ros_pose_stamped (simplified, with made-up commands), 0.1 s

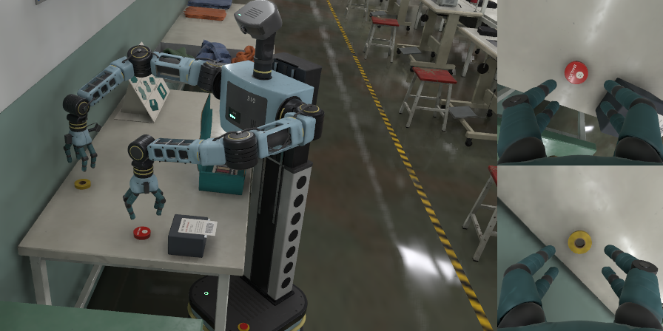R 518 -414 880, 0 0 -100, -15 99 0, 68, tips 19 -42 131, 19 42 131, -19 42 131, -19 -42 131. L 501 -21 881, -1 1 -100, -93 36 1, 66, tips 19 41 131, 19 -41 131, -19 -41 131, -19 40 131. Base. Camera 1215 1132 1807, -62 -62 -48, -74 67 8
right_pose: {position: {x: 0.5183, y: -0.4142, z: 0.8800}, orientation: {x: 0.075, y: -0.997, z: 0.001, w: 0.000}}
right_gripper: {position: 0.0681}
right_thumb: {thumb_x: 0.0186, thumb_y: -0.0424, thumb_z: 0.1311}
right_index: {index_x: 0.0186, index_y: 0.0420, index_z: 0.1313}
right_middle: {middle_x: -0.0186, middle_y: 0.0420, middle_z: 0.1310}
right_ring: {ring_x: -0.0186, ring_y: -0.0423, ring_z: 0.1312}
left_pose: {position: {x: 0.5008, y: -0.0208, z: 0.8812}, orientation: {x: 0.565, y: -0.825, z: -0.006, w: 0.001}}
left_gripper: {position: 0.0659}
left_thumb: {thumb_x: 0.0186, thumb_y: 0.0412, thumb_z: 0.1308}
left_index: {index_x: 0.0186, index_y: -0.0409, index_z: 0.1310}
left_middle: {middle_x: -0.0186, middle_y: -0.0405, middle_z: 0.1310}
left_ring: {ring_x: -0.0186, ring_y: 0.0404, ring_z: 0.1311}
base: {forward: 0.0000, left: 0.0000, turn_left: 0.000}

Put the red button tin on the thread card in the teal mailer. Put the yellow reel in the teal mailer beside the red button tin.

right_pose: {position: {x: 0.5183, y: -0.4137, z: 0.8802}, orientation: {x: 0.075, y: -0.997, z: 0.001, w: 0.000}}
right_gripper: {position: 0.0686}
right_thumb: {thumb_x: 0.0186, thumb_y: -0.0426, thumb_z: 0.1311}
right_index: {index_x: 0.0186, index_y: 0.0423, index_z: 0.1313}
right_middle: {middle_x: -0.0186, middle_y: 0.0419, middle_z: 0.1314}
right_ring: {ring_x: -0.0186, ring_y: -0.0418, ring_z: 0.1314}
left_pose: {position: {x: 0.5006, y: -0.0331, z: 0.8795}, orientation: {x: 0.564, y: -0.826, z: -0.001, w: 0.000}}
left_gripper: {position: 0.0664}
left_thumb: {thumb_x: 0.0186, thumb_y: 0.0415, thumb_z: 0.1308}
left_index: {index_x: 0.0186, index_y: -0.0414, index_z: 0.1310}
left_middle: {middle_x: -0.0186, middle_y: -0.0409, middle_z: 0.1310}
left_ring: {ring_x: -0.0186, ring_y: 0.0408, ring_z: 0.1311}
base: {forward: 0.0002, left: -0.0001, turn_left: 0.000}
